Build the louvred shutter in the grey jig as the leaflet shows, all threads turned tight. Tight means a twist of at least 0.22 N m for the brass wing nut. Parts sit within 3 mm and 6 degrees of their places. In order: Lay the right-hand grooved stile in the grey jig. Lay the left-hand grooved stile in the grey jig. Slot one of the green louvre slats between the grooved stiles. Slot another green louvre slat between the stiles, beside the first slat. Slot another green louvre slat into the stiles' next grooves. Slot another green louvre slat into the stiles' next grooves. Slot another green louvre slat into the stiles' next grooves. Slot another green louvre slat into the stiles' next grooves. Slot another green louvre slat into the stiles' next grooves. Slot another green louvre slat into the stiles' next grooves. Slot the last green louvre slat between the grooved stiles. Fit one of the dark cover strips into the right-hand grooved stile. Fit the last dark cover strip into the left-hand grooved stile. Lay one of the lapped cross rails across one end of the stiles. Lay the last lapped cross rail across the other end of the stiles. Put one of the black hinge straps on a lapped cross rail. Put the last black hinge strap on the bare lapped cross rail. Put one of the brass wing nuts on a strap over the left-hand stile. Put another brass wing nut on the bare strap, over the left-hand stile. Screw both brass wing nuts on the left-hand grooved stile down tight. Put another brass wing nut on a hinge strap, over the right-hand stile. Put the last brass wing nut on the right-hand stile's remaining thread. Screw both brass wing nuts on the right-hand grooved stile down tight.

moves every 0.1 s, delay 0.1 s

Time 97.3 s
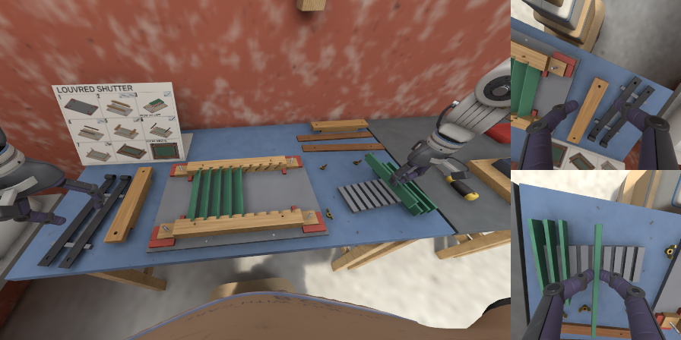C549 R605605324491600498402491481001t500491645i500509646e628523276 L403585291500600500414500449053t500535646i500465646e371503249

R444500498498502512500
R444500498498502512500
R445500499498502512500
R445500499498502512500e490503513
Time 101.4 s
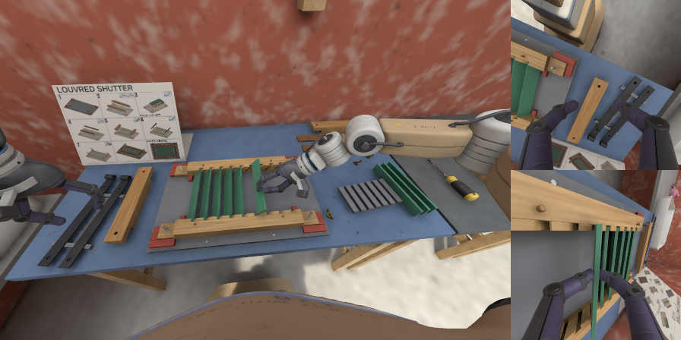C549 R506613323427569496432427494001t500491645i500509646e603546300 L403585291500600500414500449053t500535646i500465646e371503249

R499505499500500503500
R498504499
R498502499
R498501499
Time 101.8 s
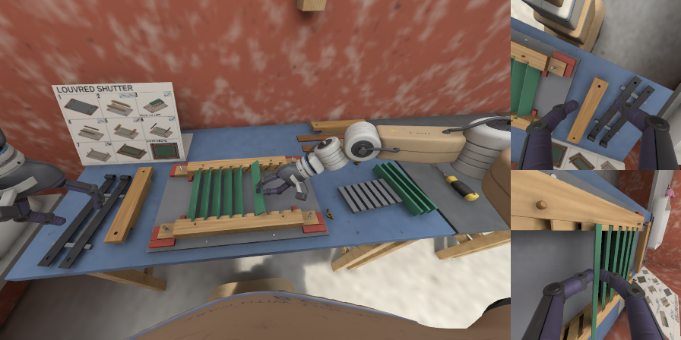C549 R505615324426567496434426494001t500491645i500509646e603548300 L403585291500600500414500449053t500535646i500465646e371503249

hold
hold
hold
R495505498
R489510498e488505505
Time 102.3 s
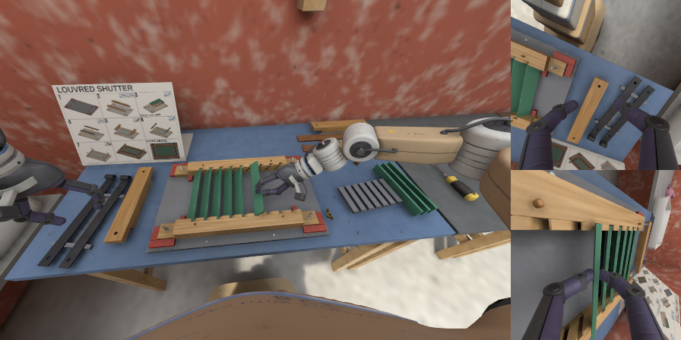C549 R505616324426567496434426494001t500491645i500509646e603549300 L403585291500600500414500449053t500535646i500465646e371503249

R487512497e484506507
R489510498t500517492i500472484
R493506498t500506498i500490496
R496503498t500499500i500501500
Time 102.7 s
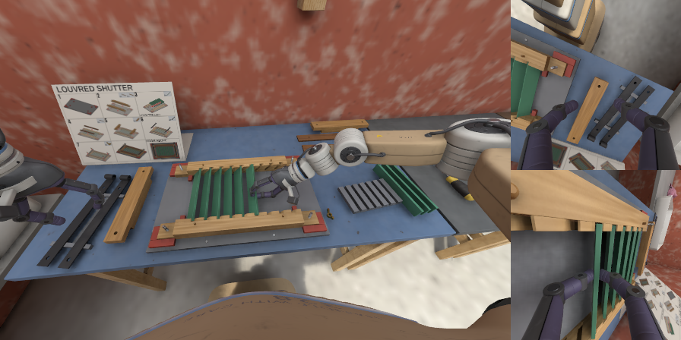C549 R500621323426567496433426494002t500491646i500509646e598551302 L403585291500600500414500449053t500535646i500465646e371503249

Rt500497500i500503500
Rt500495499i500505499
R501499499t500494499i500506499
Rt500495500i500505500
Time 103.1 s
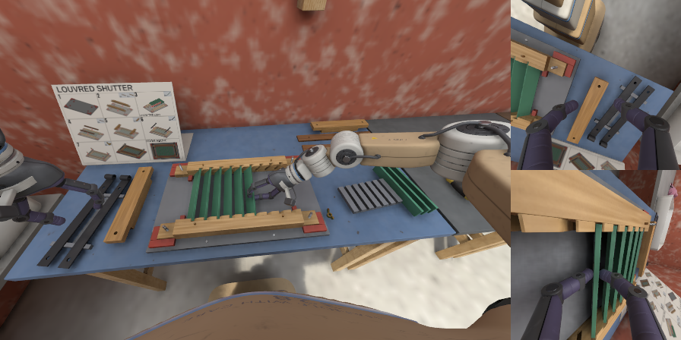C549 R499621323426567496433426494010t500487646i500513646e597551302 L403585291500600500414500449053t500535646i500465646e371503249

Rt500498501i500502501
hold
R502497499
R508490500
R514482500t500499500i500501500
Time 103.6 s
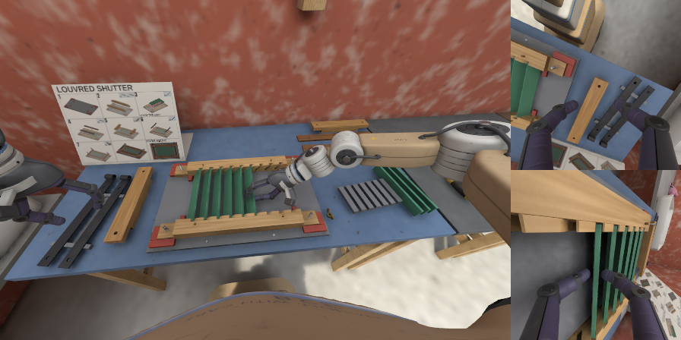C549 R499621323426567496433426494016t500483646i500516647e598551302 L403585291500600500414500449053t500535646i500465646e371503249

R518471500500500499500
R522466500500499497500
R537475500500499493500
R554488500501498489500
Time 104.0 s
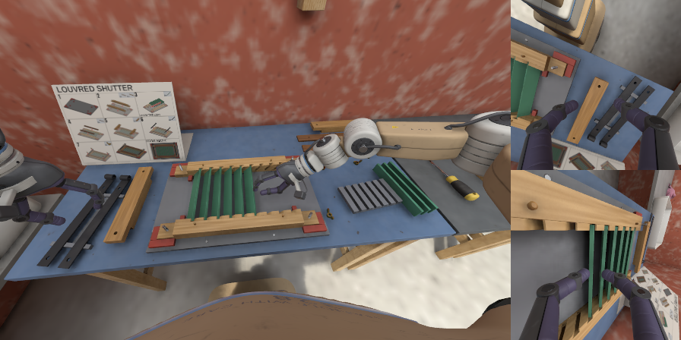C549 R506611323427568496432427494018t500483646i500517647e604545300 L403585291500600500414500449053t500535646i500465646e371503249

R564497500501498488500e526476485
R568499501501497487500e524477484
R566499501500497487500
R566499500500498486500
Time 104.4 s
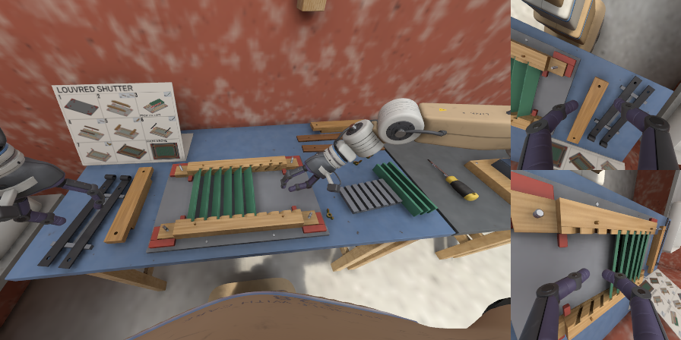C549 R533609324440580495421440490018t500482646i500517647e617534291 L403585291500600500414500449053t500535646i500465646e371503249

R567498501501498486500
R566499500501497486500
R566500500501497486500
R565500500502498486500e508487488
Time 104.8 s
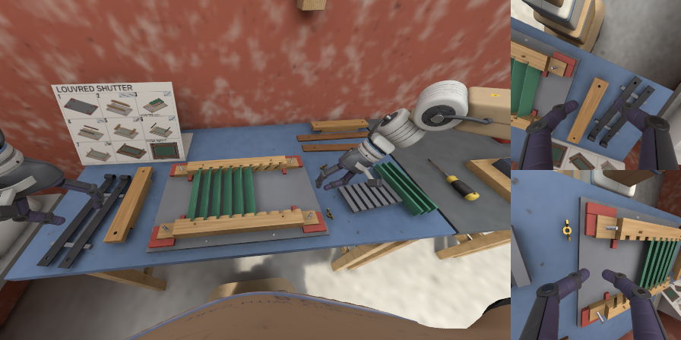C549 R558609324454589495412454488018t500482646i500517647e622530286 L403585291500600500414500449053t500535646i500465646e371503249

R565500501502498486500
R566499501502498485500
R567499500501498485500
R567499500502498486500
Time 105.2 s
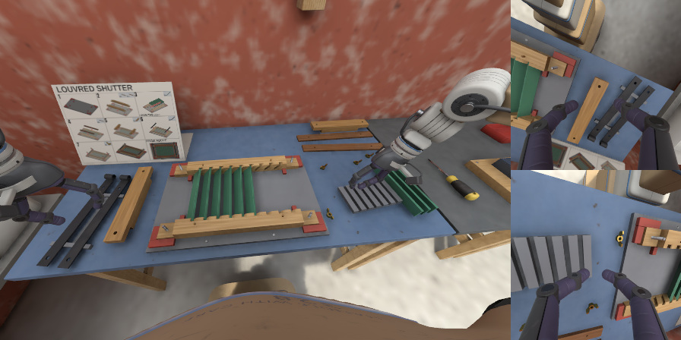C549 R588609325474596497405473484018t500482646i500517647e627526279 L403584291500600500414500449053t500535646i500465646e371503249

R567499500502497486500
R565500500502497486500
R556500500502498487500
R544499500502499489500e500496499
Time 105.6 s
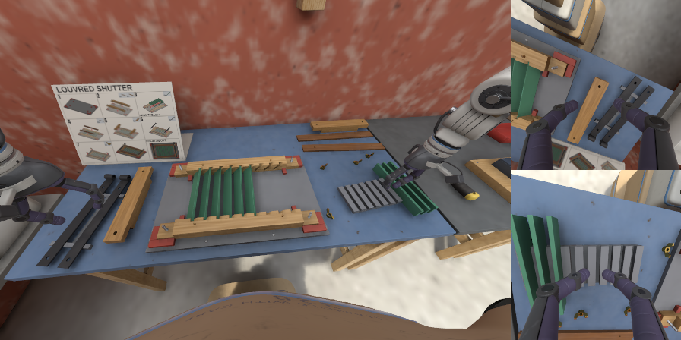C549 R612609325489599498403489480018t500482646i500517647e629526276 L403584291500600500414500449053t500535646i500465646e371503249

R530499499501499492500
R517498500
R507499499
R502499499
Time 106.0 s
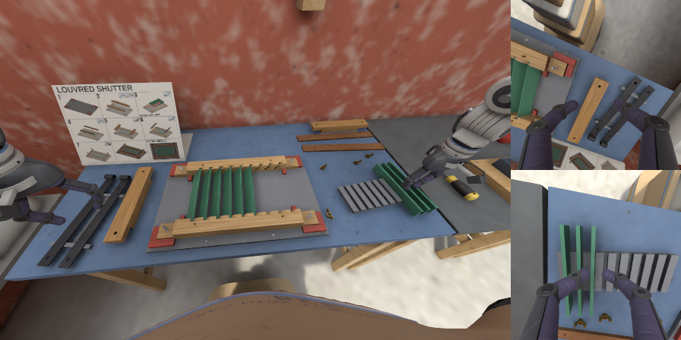C549 R626610325499600500402499479018t500482646i500517647e630525274 L403585291500600500414500449053t500535646i500465646e371503249

R500499499500500499500
hold
R500500498
R501510498
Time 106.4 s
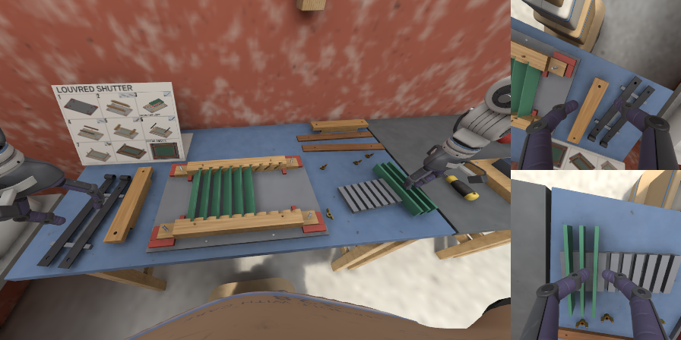C549 R626610325500600500402500479018t500482646i500517647e630525275 L403585291500600500414500449053t500535646i500465646e371503249

R503521498
R502523498
R500518498t500506500i500494500
R499512499
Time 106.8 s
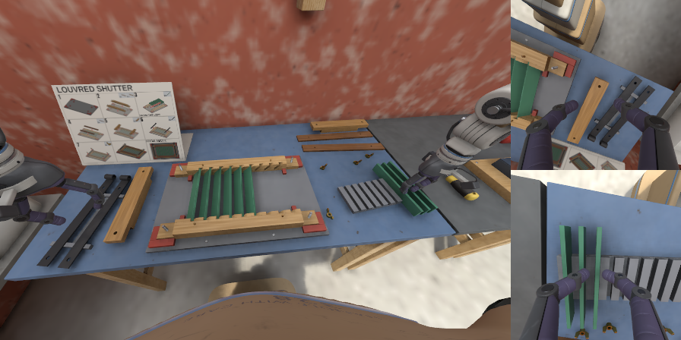C549 R627618325500600499402500479018t500483646i500517647e630529276 L403585291500600500414500449053t500535646i500465646e371503249

R500507499t500506500i500494500
Rt500506500i500494500
Rt500506500i500494500
Rt500504498i500492497
